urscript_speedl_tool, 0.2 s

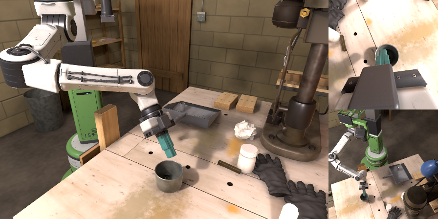R 18 428 537, 41 76 -50, -72 -7 -70, 0. Camera 546, 0 46 89, 100 0 0

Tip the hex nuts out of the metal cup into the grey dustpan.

speedl(in_tool([-0.007, -0.018, 0.002, 0.00, 0.00, 0.00]), a=5)
rq_move(152)
